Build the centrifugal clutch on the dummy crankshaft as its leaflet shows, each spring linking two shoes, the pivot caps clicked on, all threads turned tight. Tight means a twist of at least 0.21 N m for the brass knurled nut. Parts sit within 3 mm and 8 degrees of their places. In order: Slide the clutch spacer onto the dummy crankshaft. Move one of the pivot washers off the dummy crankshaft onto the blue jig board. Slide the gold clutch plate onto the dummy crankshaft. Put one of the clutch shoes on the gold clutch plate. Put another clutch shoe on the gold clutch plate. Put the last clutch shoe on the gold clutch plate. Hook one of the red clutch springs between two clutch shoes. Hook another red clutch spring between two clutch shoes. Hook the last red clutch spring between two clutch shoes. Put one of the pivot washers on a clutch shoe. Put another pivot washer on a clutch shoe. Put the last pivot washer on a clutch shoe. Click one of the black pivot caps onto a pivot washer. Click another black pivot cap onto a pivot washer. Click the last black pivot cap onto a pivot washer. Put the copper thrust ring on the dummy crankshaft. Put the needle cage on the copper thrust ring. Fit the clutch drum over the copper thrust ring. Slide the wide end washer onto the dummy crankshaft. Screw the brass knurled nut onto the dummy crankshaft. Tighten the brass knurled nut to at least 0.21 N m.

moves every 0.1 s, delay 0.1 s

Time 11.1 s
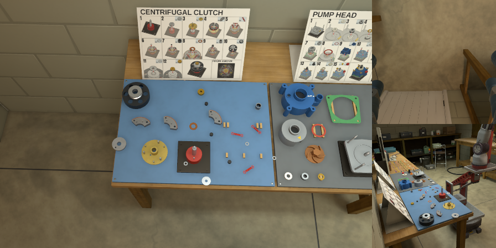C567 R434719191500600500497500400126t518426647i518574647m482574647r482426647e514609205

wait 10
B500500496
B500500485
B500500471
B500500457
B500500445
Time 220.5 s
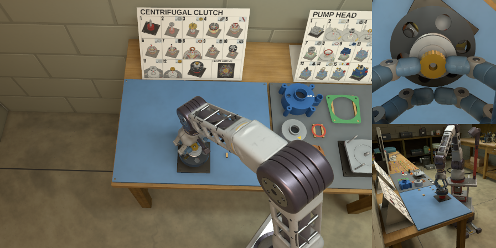C567 R505776350498600500407499463022t519480631i518519632m482508627r482491627e551656289

R509501499499556501500t500504498
R509501497499556500500
R508501495499556500500t500505498i500489495m500499500r500501500
R508501493499556500500t500506498i500488494m500498499r500502499
R506500492499556500500t500507497i500487493m500497498r500503498
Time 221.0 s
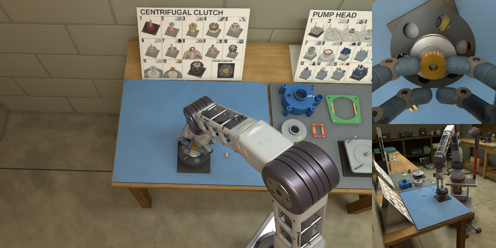C567 R510776349498600500422498562023t519480630i518519631m482509628r482490628e554655287

R504500491499556500500i500487494m500498499
R503501490499556500500
R501500489499556500500t499506497i500488494r500500501
R499500489499556500500t499505498m500500501
R497500490499556500500i500488495m500501501r500499501
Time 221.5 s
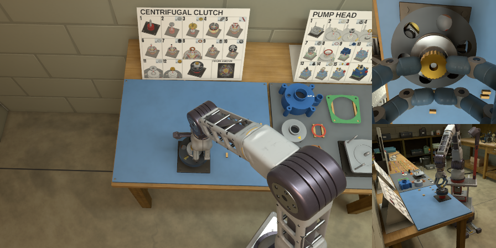C567 R512776345498600501515500599022t518481630i518519631m482507627r482492627e555654284

R495500491499556500500i500489495
R493500492499556500500t500504498m500502500r500498500
R492500494499556501500i500490496m500502501
R491501495500555501500t501503499r500498501
R491500497499555500500t501504498r500499500
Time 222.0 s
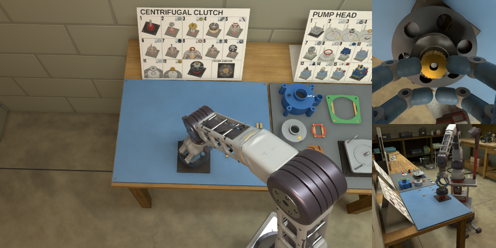C567 R509776341498600500593502536023t518481631i518519631m482509628r482490628e554654283

R491500499499556500500t500503499i500492497m500499500r500501500
R491500501499556500500t500501499i500497499m500500499r500501499
R492500502499552501500t499500500i500501500r500500499
R494501502500533501500t500500499m500501500r500499500
R498500501500512500500t500499500i500501500m500502501r500498501
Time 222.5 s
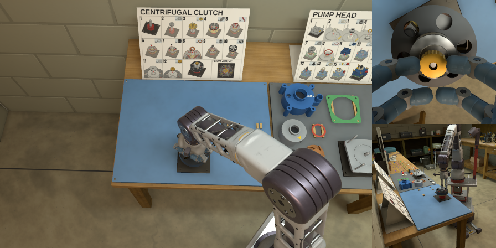C567 R504776341498600501582502443025t518479631i518520632m482509627r482490627e552655284

Rr500498501
Rt500497499i500503499m500504500r500496500
Rt500494499i500506499m500510501r500490501
Rt500496500m500511502r500489502
Rt500499501i500502500m500509502
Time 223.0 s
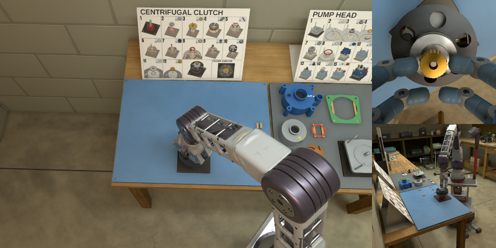C567 R504776342498600501579502439034t518475630i518525631m482516629r482483628e552655284

R500500500500499500500t500502500i500499499
R501500499500487500500t500502500i500498500m500503501r500498501
R503500498500472500500i500498500
R506500497501459500500
R508500498501449500500r500499500
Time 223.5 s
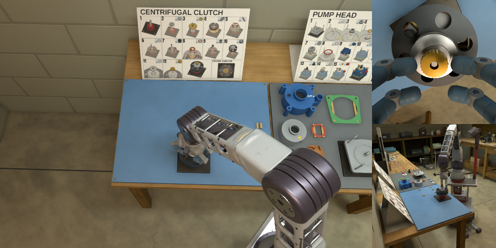C567 R505776341498600500593502464033t518476631i518525631m482523631r482477630e553654283

R509500499501445499500
R508501501501444499500
R508500503501444500500
R507500505501444500500
R506500506501444500500
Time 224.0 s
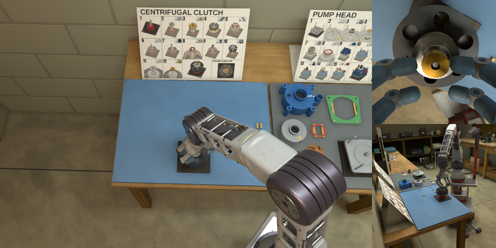C567 R510776341498600501579501561032t518476631i518524631m482524631r482476630e555654283

R505501507501444500500
R504500508501444500500
R501500508501444499500
R499500508501444499500
R498500508501444500500
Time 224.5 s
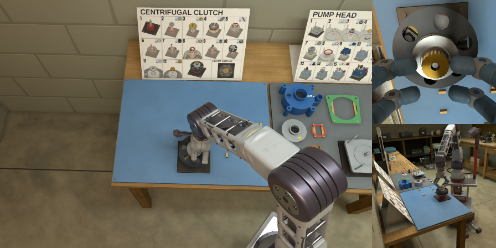C567 R511776345498600501487499599032t518476631i518524631m482524631r482476630e555654285

R497500508501444500500
R495500507501444499500
R493500505501443499500
R492500504501443500500
R492500502501444500500
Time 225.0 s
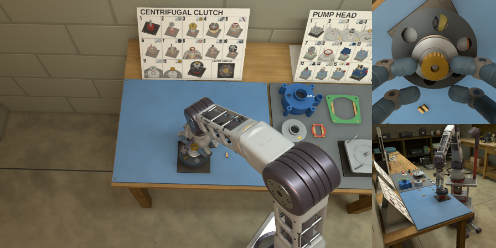C567 R509776349498600501407498538032t518476631i518524631m482524631r482476630e553656288

R492500500501444500500
R492500499501444500500
R492500498501444499500
R492500496501444499500
R494500494501444500500
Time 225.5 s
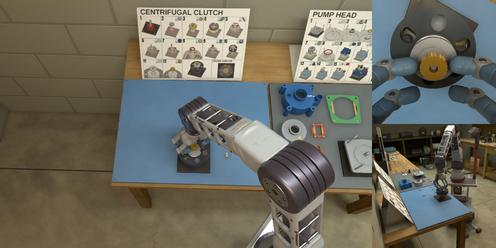C567 R505776349498600501421499439032t518476631i518524631m482524631r482476630e551656288

R496500493501444500500
R497499492501444500500t500501500i500499500m500499500r500501500
R498500492501444500500t500505500i500495500m500495500r500504500
R500500492501446500500i500495500r500505500
R501500494500463499500t500504500i500495500m500495500r500505500
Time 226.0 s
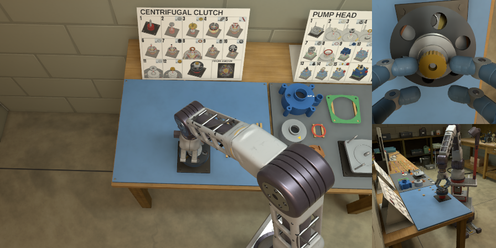C567 R503776345498600501503501400029t518478631i518523631m482522631r482477630e551656287

R501500497500485499500t500498500i500500499m500495500r500505500
R500500499500497500500i500500499m500496500r500505500
Rt500502498i500495498m500497498r500502499
Rt500506497i500490496m500494496r500506496
Rt500509496i500487494m500490494r500509494
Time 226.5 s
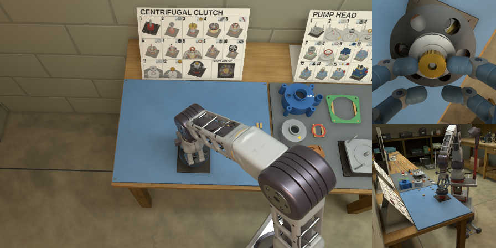C567 R503776343498600500536501407026t518478631i518520630m482515630r482484630e551655286

R500500501500501500500
R499500503500513500500t500510496i500486494m500493498r500507498
R499500505500528500500
R500500507500542500500
R501500508499551500500m500498499
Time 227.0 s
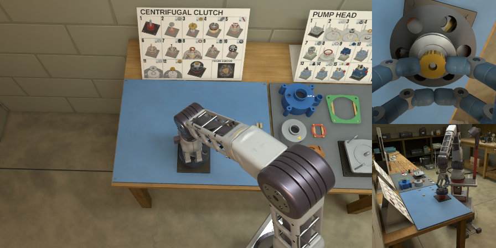C567 R503776345498600501508501400022t518480631i518518630m482506626r482493626e551656287

R503500508499555501500t500508497i500487495m500499500r500501500
R504500507499556501500t500507497i500488495m500500501r500499501
R506500506499556500500t500506497i500489496m500502501r500498501
R508501505499556500500t500505497i500491496m500503501r500497501
R509501503499556500500t500504498i500492497m500503501r500497501
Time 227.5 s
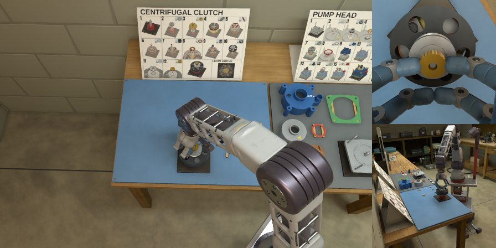C567 R504776349498600501419499441022t518480631i518519631m482507627r482492627e551656289

R509501501499556501500m500503501
R509501499499556501500t500505498i500491496m500501500r500499500
R509501497499556500500t500506497i500489495m500498499r500502499
R509501495499556500500t500507497i500487494m500496498r500504499
R508501494499556500500t500508497i500486493m500496498r500504498
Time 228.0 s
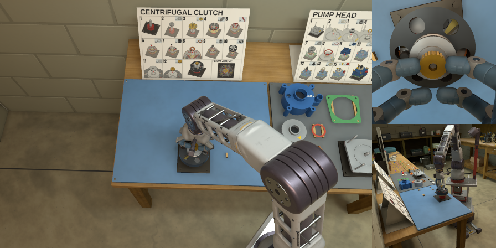C567 R509776349498600501409498541023t518480631i518519631m482509627r482490627e553656288

R507500492499556500500
R505500491499556500500t501506497i500487494m500499500r500501500
R503501490499556501500i500488494m500501500r500499500
R501501489499556501500t500505498i500489495m500501501r500499501
R499500490499556500500t500504498m500502501r500498501
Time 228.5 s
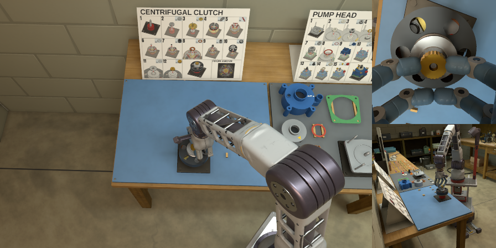C567 R512776346498600501490499599022t519481631i518519631m482507627r482492627e555654285

R497500490499556500500i500489495
R495501491499556500500i500490495m500502501r500498501
R494500492499556500500
R492500493499556501500
R491500495499556501500t500505498i500488495m500499499r500501499
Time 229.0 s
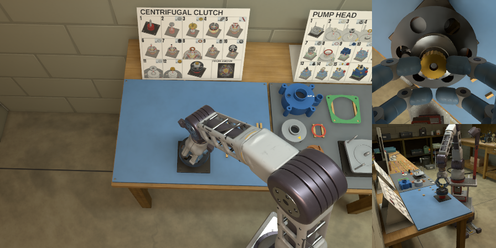C567 R510776342498600501581501558023t519481631i518519631m482509628r482490628e555654283

R491500497499556500500m500498499r500502499
R490500499499556500500i500489495
R490500501499556500500t500502499i500496498m500500501r500500501
R491500502499554501500t500500499i500501500m500502501r500498501
R494500502500537501500t500499500
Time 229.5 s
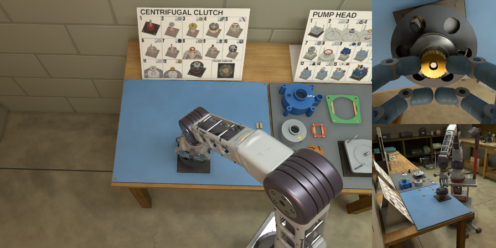C567 R505776341498600500591502459024t519480631i518520631m482508628r482491628e552655284

R498500501500515500500i500501500m500502500r500498500
Rt500499500m500502500r500498500
Rt500498500i500502500m500503500r500497500
Rt500494500i500506500m500508501r500492501
Rm500511502r500489502
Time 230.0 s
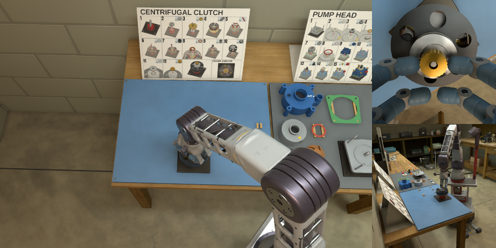C567 R504776342498600501579502439029t519478631i518522631m482512628r482487628e552655284

Rt500499500i500503500m500510502
Ri500500499r500494501
R501500500500490500500i500498500r500497501
R504500501500475500500i500498500m500502501
R506499502501460500500i500498500
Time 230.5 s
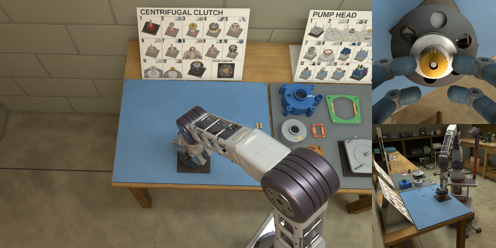C567 R505776342498600500586502448034t519475631i518525631m482523630r482477630e552655284

R506499504501449500500t500501499
R505499504501444499500
R503500505501443499500m500499500
R501499505501443500500t500504500i500496500m500496500r500504500
R499499504501443500500t500505500i500495500m500495500r500505500
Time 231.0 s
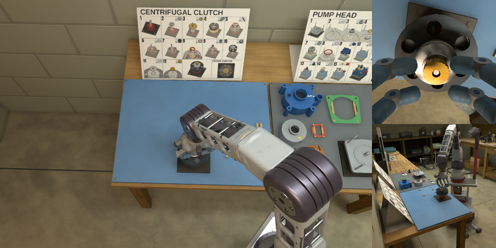C567 R507776344498600501591501541032t519476630i518524631m482523631r482476631e553655285

R499499502501443500500i500495500m500495500r500505500
R500500501501443499500t500503500i500495500m500496500r500504500
R501500500501442499500r500503500
R501500500501442500500t500498500i500499500r500501500
R501500500501443500500t500502498i500493497m500493497r500507497
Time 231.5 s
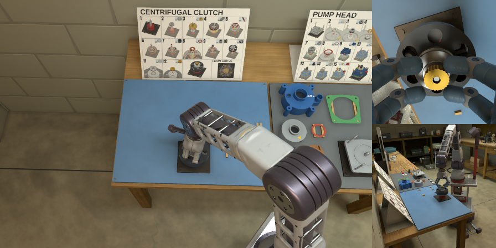C567 R507775345498600501507499600019t519482630i518517631m482517631r482483630e553655285

R501500500501443500500t500501500i500499500m500499500r500501500
R500500500501443499500t500502500i500497499m500497499r500502499
R500500500501443499500t500501501i500503501m500503501r500497501
R500501501500442499500m500503501r500498501
R501500501500442500500m500504501
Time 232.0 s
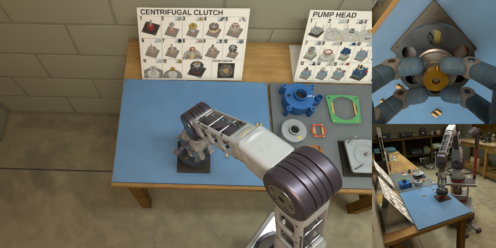C567 R507775345498600501422498563015t519483630i518514630m482514630r482485629e553655285

R500500501501443500500m500502501
R500500500501443500500m500500501
R500501501501443499500m500499500
R500500501501443500500
R499500500501442500500
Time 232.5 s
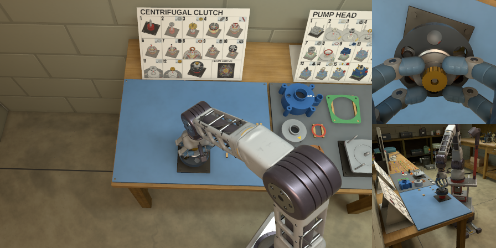C567 R507776345498600500412499453017t519484630i518516630m482517631r482484630e553655286

R500500500501442500500
R499500501501443499500t500504500i500497500m500496499r500504500
R499500501501443499500t500505500i500495500m500495500r500505500
R499500500501457500500m500495500r500505500
R500499500501481500500t500503500i500495500m500495500r500505500
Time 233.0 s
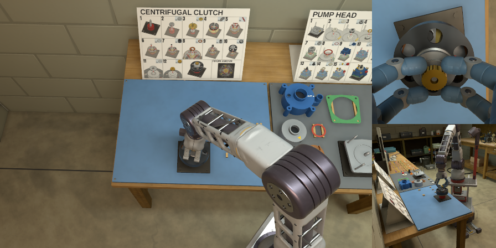C567 R507776345498600500497500400010t519488630i518513630m482513631r482487630e553655286

R500500500500496500500t500503500i500495500m500495500r500505500
R500500500t500503500i500495500m500495500r500505500
Rt500499500i500501500m500498500r500501500
Rt500504497i500492495m500492495r500508495
Rt500508494i500486490m500486490r500514490
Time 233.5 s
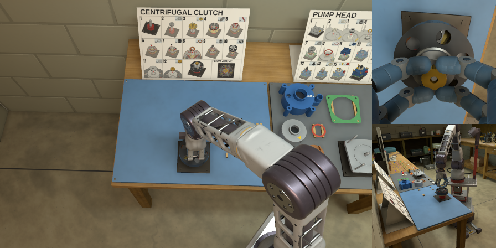C567 R507776345498600500506500400003t519490630i518510631m482508631r482492630e553655286

R500500500500510500500t500510493i500483489m500485489r500515489
R500500500500526500500i500484489m500486490r500515490
R501500500500541500500t499509495i500482487m500482488r500518488
R501500500499551501500t499510494i500480485m500480486r500520486
R501500500499556501500t500509495i500482487m500482488r500518488
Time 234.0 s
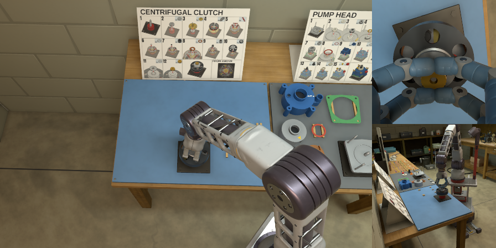C567 R507776345498600501453500412000t518494627i518506629m482506629r482495629e553655286

R501500499499558500500t500511493i500481486m500480486r500520486
R501500499499558500500t500512493i500480485m500478485r500520485
R501500498499558501500r500521485
R501500498499558501500i500479485
R501501498498558500500t500512492i500479484m500478484
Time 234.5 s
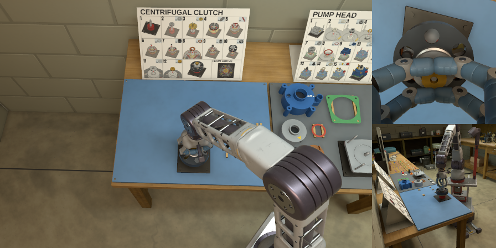C567 R507775345498600501400498500000t519495628i518506629m482506630r482495629e553655285

R501501498498558500500
R501501497499558501500
R500501497499552501500i500478484
R500501497499542500500t499512492r500521484
R500501497499535500500
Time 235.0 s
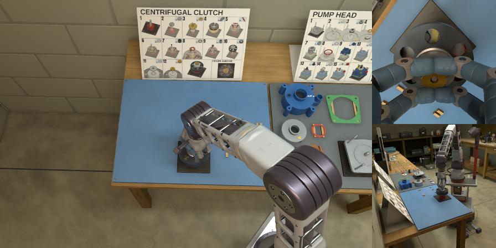C567 R507775345498600501444498583000t519495628i518506630m482506630r482496629e553655285

R500501497499532500500
R500502497499532500500m500477483r500521484
R499502497499533500500t500513491
R499502497499533500500
R499502498499532500500
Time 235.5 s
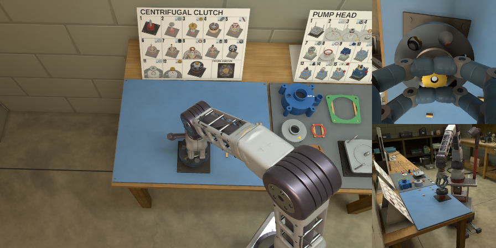C567 R507775345498600501501499600000t518495629i518505629m482506630r482496629e553655285

R499502498500532500500
R499502498500532500500
R499502498499533500500
R499502498499533500500
R498502498499532500500r500521484
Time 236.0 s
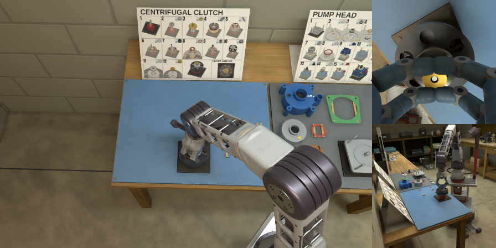C567 R507775345498600501558501581000t518495629i518505629m482506630r482496629e553655285

R498502498499532500500
R499502499500533500500
R499502499500533500500
R499502499499528500500
R499503499499519500500
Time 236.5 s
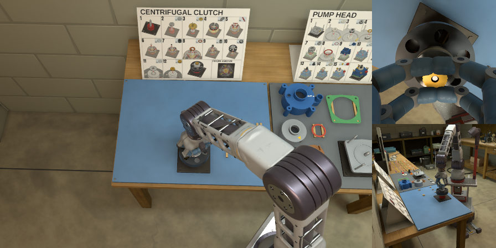C567 R507775345498600500593502538000t518494629i518504630m482508630r482498629e553655286

R500500500500495500500
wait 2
Rr500520483
hold
Rm500476483r500519484
Rt500507494i500488490m500484489r500511490
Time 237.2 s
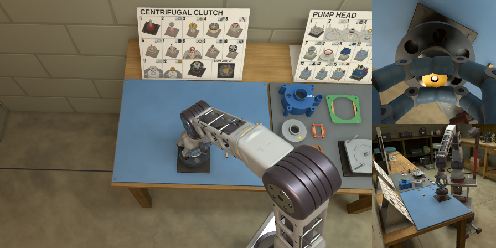C567 R507775345498600500591502542000t518494629i518504630m482507630r482497630e553655286

Rt500497499i500502497m500498497r500497497
Rt500490503i500512501m500508501r500487501
Rt500491503i500514502m500509502r500485502
Ri500516503m500508502r500484503
Rt500498500i500517504r500483505
Ri500506501r500495501
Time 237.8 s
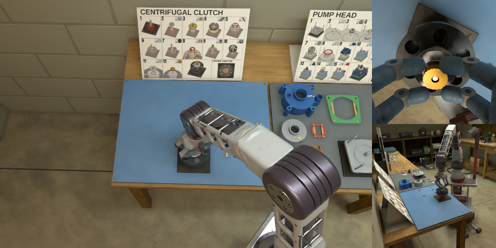C567 R507775345498600500591502542018t518484631i518518631m482516631r482482630e553655286

Ri500499500r500501500
hold
Ri500497500r500503500
hold
Rr500501500
R500498500
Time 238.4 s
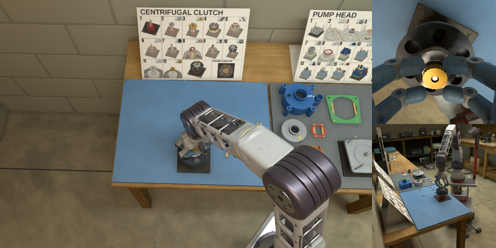C567 R507775345498600500591502542017t518484631i518517631m482517631r482483631e553655286

R500492500
R500482500
R500469500
R500459500
R500453500
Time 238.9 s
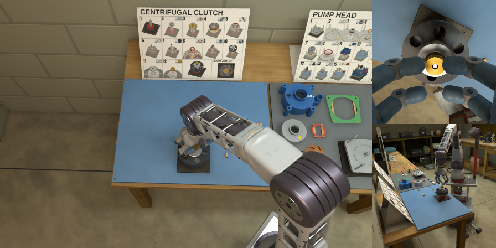C567 R507763345498600501591502542017t518484631i518517631m482517631r482483631e557652280

R500453500
R500462500
R500474500
R500487500
hold
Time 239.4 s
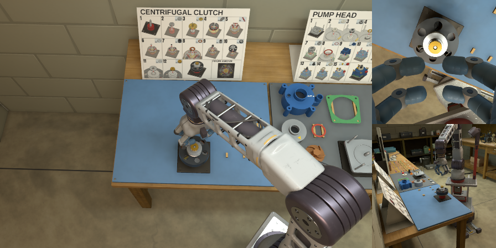C567 R507745345498600500591502542017t518484631i518517631m482517631r482483631e562651274

hold
hold
hold
hold
hold
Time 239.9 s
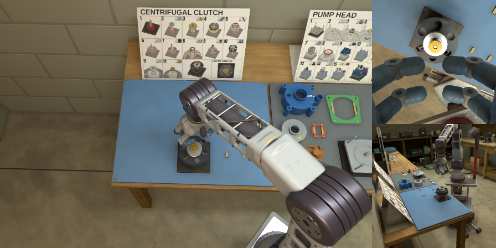C567 R507745345498600500591502542017t518484631i518517631m482517631r482483631e561651274

hold
hold
hold
hold
hold
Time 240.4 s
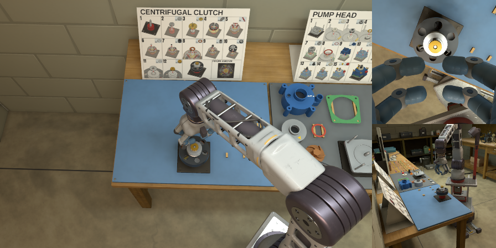C567 R507745345498600500591502542017t518484631i518517631m482517631r482483631e561651274

done
